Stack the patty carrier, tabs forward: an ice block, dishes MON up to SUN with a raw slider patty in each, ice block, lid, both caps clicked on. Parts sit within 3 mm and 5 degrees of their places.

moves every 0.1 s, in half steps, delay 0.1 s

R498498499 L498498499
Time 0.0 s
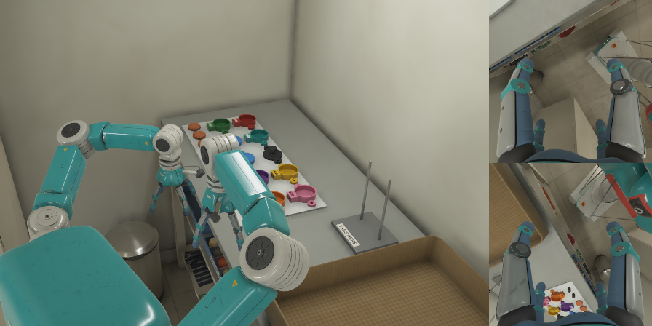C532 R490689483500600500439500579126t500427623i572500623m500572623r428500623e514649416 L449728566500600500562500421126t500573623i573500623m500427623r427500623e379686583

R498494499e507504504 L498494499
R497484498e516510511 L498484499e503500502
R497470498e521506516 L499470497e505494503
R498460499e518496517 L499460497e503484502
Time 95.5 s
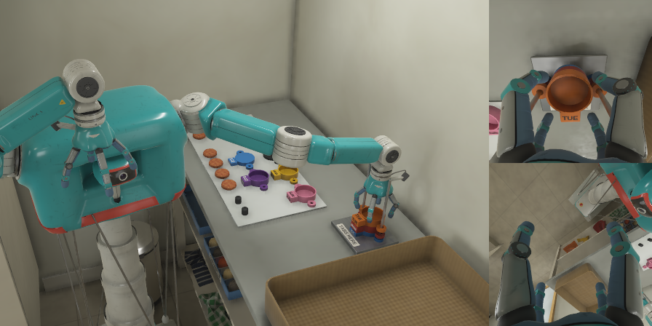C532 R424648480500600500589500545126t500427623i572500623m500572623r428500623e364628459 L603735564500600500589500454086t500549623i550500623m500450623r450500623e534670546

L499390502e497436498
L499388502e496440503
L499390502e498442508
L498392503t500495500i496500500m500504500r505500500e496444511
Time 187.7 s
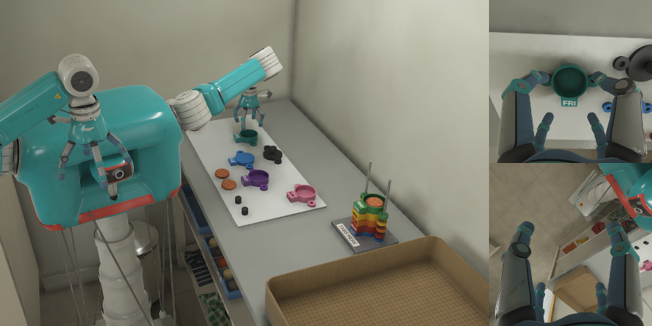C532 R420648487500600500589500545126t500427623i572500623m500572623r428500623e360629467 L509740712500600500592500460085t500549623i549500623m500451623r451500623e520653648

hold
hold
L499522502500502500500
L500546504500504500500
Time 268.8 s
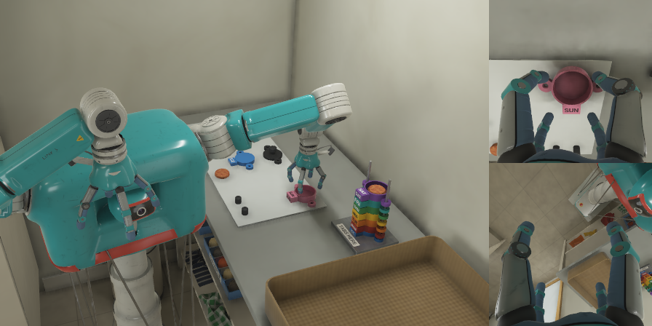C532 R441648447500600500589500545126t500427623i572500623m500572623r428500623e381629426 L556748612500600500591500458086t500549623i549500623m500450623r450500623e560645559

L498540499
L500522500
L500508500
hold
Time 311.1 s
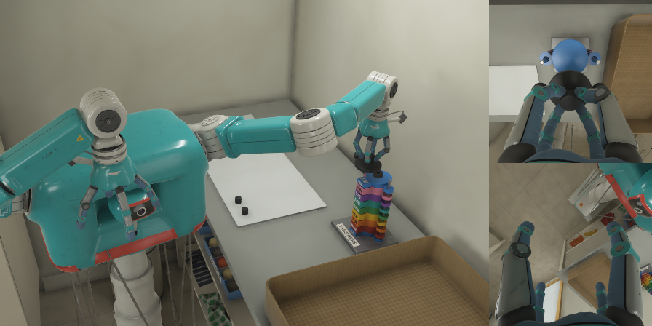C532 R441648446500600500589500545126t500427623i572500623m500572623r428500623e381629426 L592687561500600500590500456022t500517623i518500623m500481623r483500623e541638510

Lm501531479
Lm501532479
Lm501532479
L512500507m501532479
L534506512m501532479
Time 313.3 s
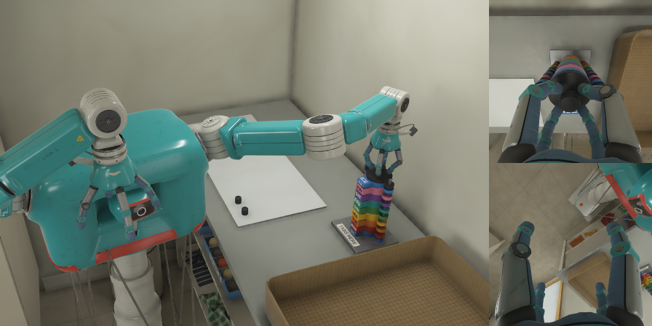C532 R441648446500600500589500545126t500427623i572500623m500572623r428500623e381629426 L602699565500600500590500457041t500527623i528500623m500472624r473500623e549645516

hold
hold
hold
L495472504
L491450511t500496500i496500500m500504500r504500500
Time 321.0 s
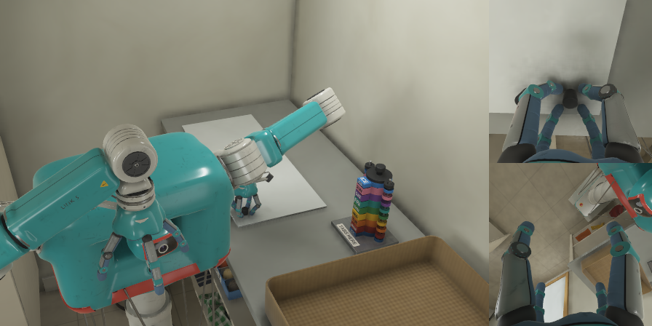C532 R458648414500600500589500545126t500427623i572500623m500572623r428500623e398629393 L503756587500600500592500460034t500523623i524500623m500476623r476500623e558656575

L499498502t500494500i496500500m500505500r505500500
Lt500494500i495500500m500505500r505500500
Lt500494500m500505500r505500500
Lt500494500i495500500m500505500r505500500
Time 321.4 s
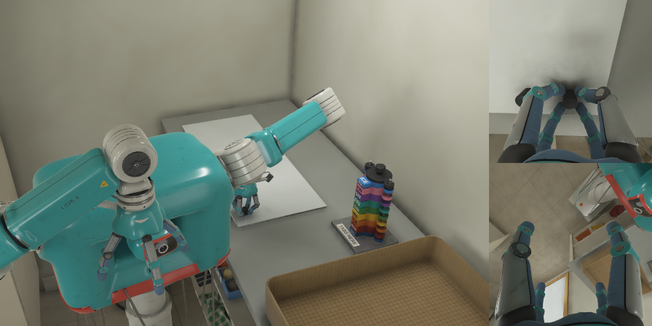C532 R458648414500600500589500545126t500427623i572500623m500572623r428500623e398629393 L503756588500600500592500460022t500517623i519500623m500481623r481500623e558656575

Li495500500m500503500r505500500
Lt500500499i499500500m500501499r505500500
Lt500497498i498500499m500504498r502500499
Lt500485492i482500490m500520489r518500490
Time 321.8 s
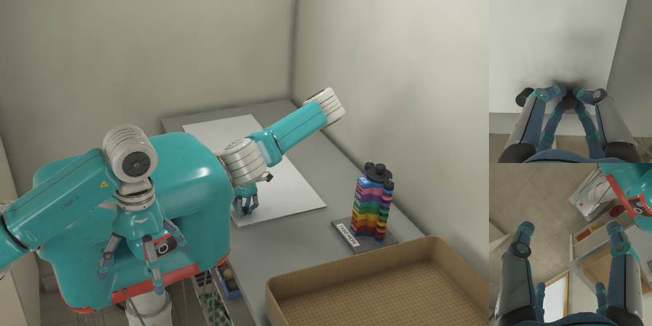C532 R458648414500600500589500545126t500427623i572500623m500572623r428500623e398629393 L503756588500600500592500460019t500515624i517500624m500482624r485500624e558656575

Lt500475485i467500477m500534477r531500477
Lt500470478i461500466m500540466r537500467
Lm500540466r535500469
Lt500478485i466500474m500535474r528500479
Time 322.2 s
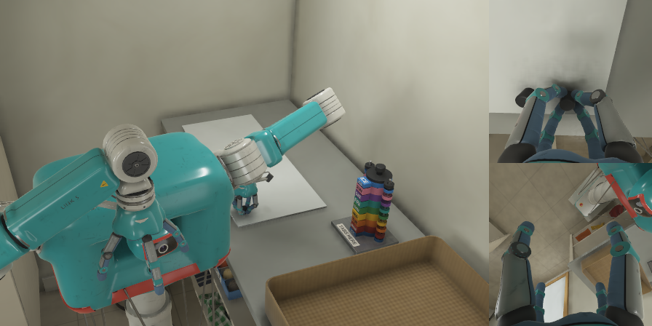C532 R458648414500600500589500545126t500427623i572500623m500572623r428500623e398629393 L503756588500600500592500460013t500510622i516500623m500483623r489500621e558656575

Lt500482488i469500478m501532478r524500483
Lm501532478
Lm501532478
L500494500
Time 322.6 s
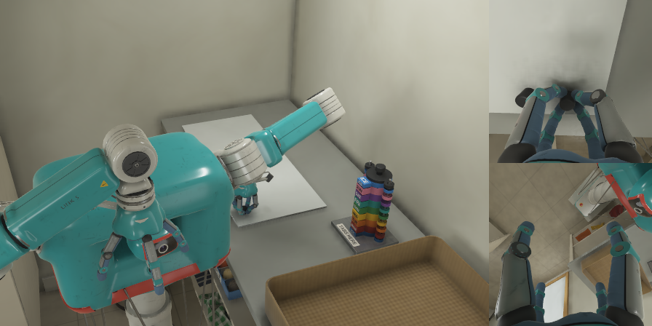C532 R458648414500600500589500545126t500427623i572500623m500572623r428500623e398629393 L503756588500600500592500460014t500511622i516500623m500483623r489500622e558656575

L500472500i469499478m501532478r524499483
L502446501i469499478m501532478r524499483
L517422503i468499478m502532478r524499483
L535410503i468499478m502532478r524499483
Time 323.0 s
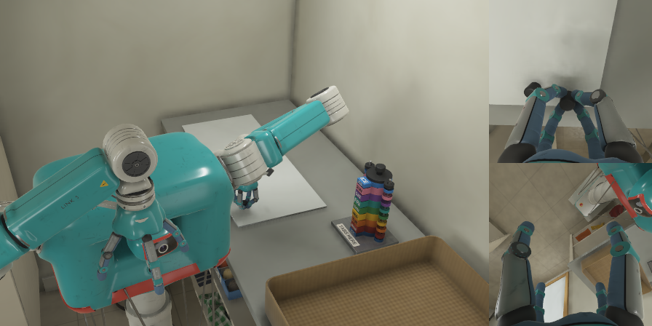C532 R458648414500600500589500545126t500427623i572500623m500572623r428500623e398629393 L504748588500600500592500460014t500511622i516500623m500483623r489500622e560654573

L559414505t501481488i468499477m502533478r524499483
L575426505498502499500t501479485i465499473m502536473r527499479
L585430504t501480487i466499475m502535475r526499481
L586432502t501481488i468498477m502532477r524498483
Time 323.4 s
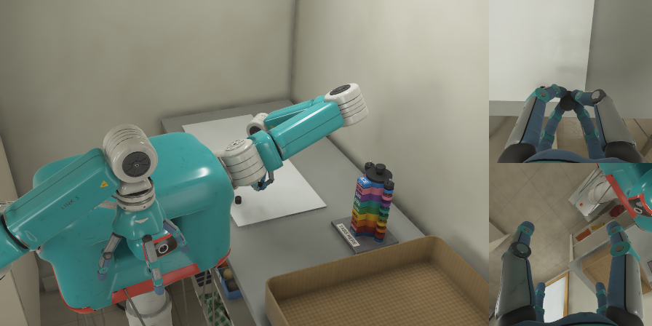C532 R458648414500600500589500545126t500427623i572500623m500572623r428500623e398629393 L520729589500600500591500459014t500511622i516500623m500483623r489500622e571642549

L584432497t501481488i468498477m503532477r524498483
L585432492500500500500t501481488i468498477m503533478r524498484
L584430489t501481488i468498477m503533478r524498484
L581430486t501481488i468498477m503533477r524498483
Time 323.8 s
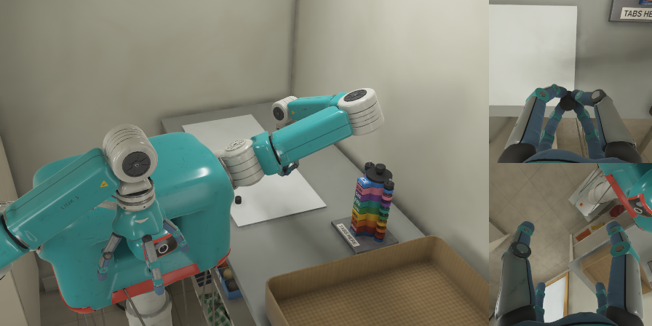C532 R458648413500600500589500545126t500427623i572500623m500572623r428500623e398629393 L538714587500600500591500459014t500511622i516500623m500483623r489500622e574637528

L581430481t501481488i468498477m503533477r524498483
L581430479498502499500t501481488i468498476m503533477r524498483
L580434471t501481488i468498476m503533477r524498483
L581440465t501481488i468498476m503533477r524498484
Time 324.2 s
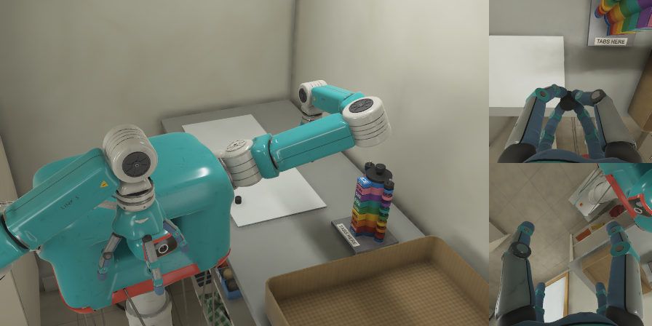C532 R458648413500600500589500545126t500427623i572500623m500572623r428500623e398629393 L554701583500600500591500458014t500511622i516500623m500483623r489500622e573635516

L585450458500500500500t501482488i468498476m503533477r523498484
L586460452t501482488i468498476m504533477r523497484
L586472445t501482489i468498476m504533477r523497484
L585482438t501482489i467498476m504533477r523497484
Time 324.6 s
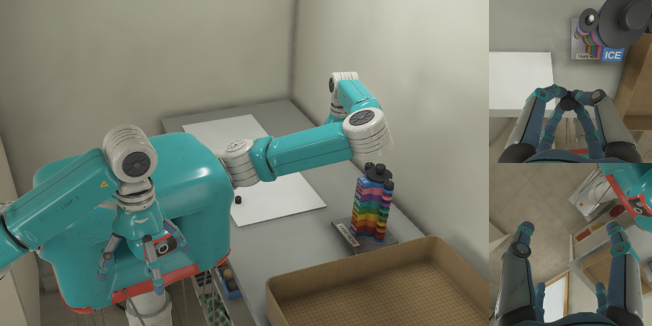C532 R458648413500600500589500545126t500427623i572500623m500572623r428500623e398629393 L573691573500600500591500458014t500511622i516500623m500483623r489500622e571636502

L582490431498502499500t501482488i467498475m504533476r523497484
L577496428t501482488i467498475m504533476r523497484
L566498431t501482488i467498475m504533476r523497484
L554498441500500500500t501482488i467497475m504533476r523497484
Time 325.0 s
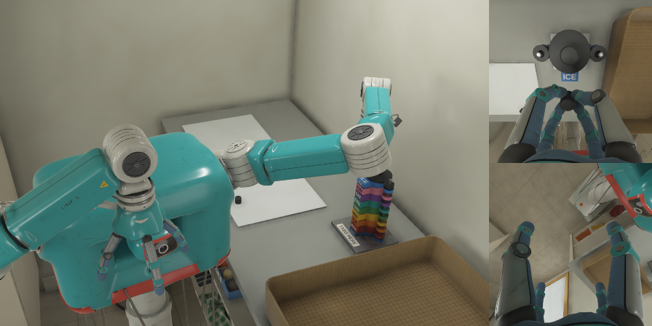C532 R458648413500600500589500545126t500427623i572500623m500572623r428500623e398629393 L592689556500600500590500457014t500511622i516500623m500483623r489500622e567640488

L536498460t501482489i467497475m504533476r523497485
L519498478t501482489i467497475m504534476r522497485
L507498492t501482489i467497475m504534476r522497485
L501498498t501482489i467497474m504534476r522497485
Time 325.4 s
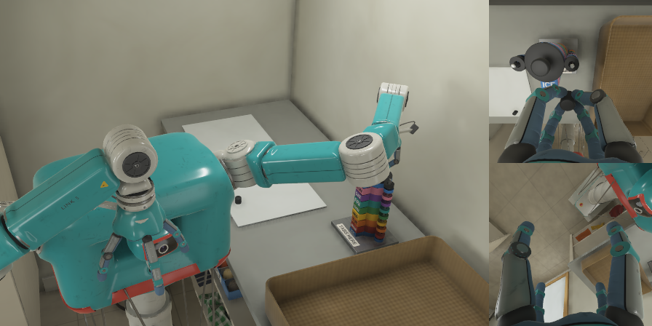C532 R458648413500600500589500545126t500427623i572500623m500572623r428500623e398629393 L597689550500600500590500457014t500511622i516500623m500483623r489500622e566641485

Lt501482489i467497474m504534476r522497485
Lt501482489i467497474m504534476r522497485
Lt501482489i467497474m504534475r522497485
Lt501482489i467497474m504534475r522497485
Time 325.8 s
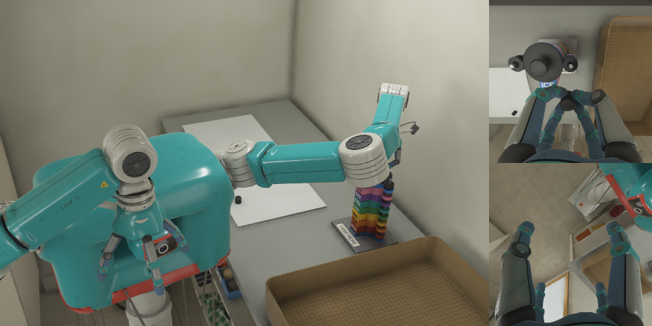C532 R458648413500600500589500545126t500427623i572500623m500572623r428500623e398629393 L597690550500600500590500457014t500511623i516500622m500483623r488500622e566642485

Lt501482489i466497474m504534475r522497485
Lt501482489i466497474m505534475r522497485
L511502504t502482489i466497473m505534475r522496485
L533512511t502482489i466497473m505534475r522496485
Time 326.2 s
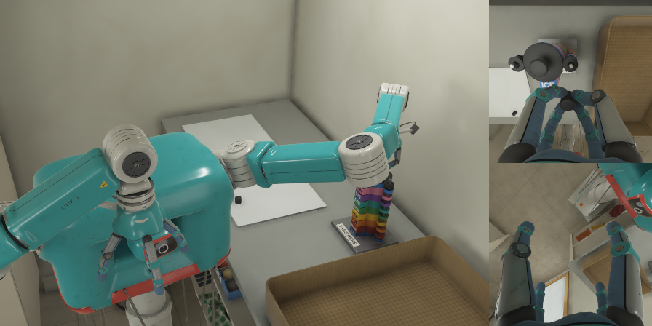C532 R458648413500600500589500545126t500427623i572500623m500572623r428500623e398629393 L598690550500600500590500457014t500511623i516500622m500483623r488500622e566642485

L544520515t502483489i466497473m505534475r522496485
L543522513t502483489i466497473m505534475r522496486
L527522508t502483489i466497473m505534475r522496486
L511522504t502483489i466497473m505534475r521496486
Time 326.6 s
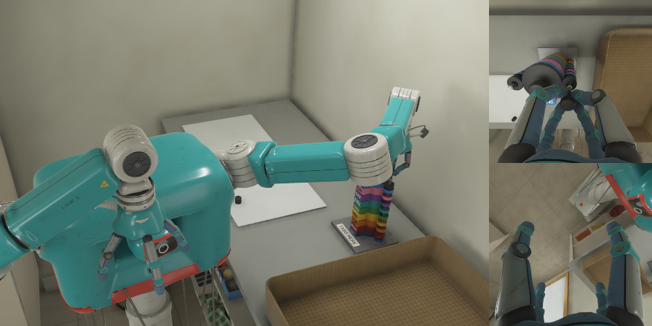C532 R458648414500600500589500545126t500427623i572500623m500572623r428500623e398629393 L606694552500600500590500457014t500511623i516500622m500483623r488500622e569644489

L503520502t502483490i466497473m505534475r521496486
L499518502t502483490i466497473m505534475r521496486
L499518502t502483490i466497473m505534475r521496486
L499518502t502483490i466497473m505534475r521496486
